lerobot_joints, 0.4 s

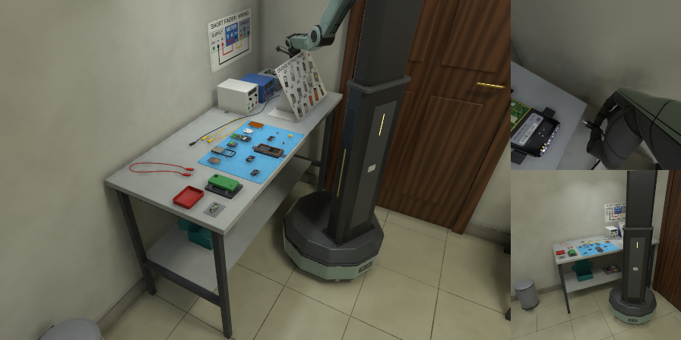R joints 10 28 50 -16 -70 62, 649 -125 845, -15 31 -94, 35 -87 -34, 0, tips 23 45 128, 25 69 131, 8 54 76, -13 52 68. Torso joints 837. Base. Camera -1042 1133 1668, 70 -41 -59, -51 -86 -1
{"j1.pos": 10.0, "j2.pos": 28.1, "j3.pos": 50.0, "j4.pos": -15.8, "j5.pos": -70.3, "j6.pos": 61.8, "grip.pos": 0, "thumb_x.pos": 23.2, "thumb_y.pos": 45.3, "thumb_z.pos": 128.0, "index_x.pos": 25.2, "index_y.pos": 68.7, "index_z.pos": 130.5, "middle_x.pos": 8.1, "middle_y.pos": 53.7, "middle_z.pos": 76.1, "ring_x.pos": -13.3, "ring_y.pos": 51.8, "ring_z.pos": 67.7, "t1.pos": 836.8, "forward.pos": 0.0, "left.pos": 0.0, "turn_left.pos": 0.0}

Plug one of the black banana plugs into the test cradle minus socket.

{"j1.pos": 10.0, "j2.pos": 28.9, "j3.pos": 46.4, "j4.pos": -15.0, "j5.pos": -66.1, "j6.pos": 61.3, "grip.pos": 0, "thumb_x.pos": 25.5, "thumb_y.pos": 62.0, "thumb_z.pos": 119.1, "index_x.pos": 28.0, "index_y.pos": 51.4, "index_z.pos": 119.9, "middle_x.pos": 8.2, "middle_y.pos": 53.6, "middle_z.pos": 75.8, "ring_x.pos": -13.3, "ring_y.pos": 51.2, "ring_z.pos": 68.0, "t1.pos": 836.9, "forward.pos": 0.1, "left.pos": 0.0, "turn_left.pos": 0.0}
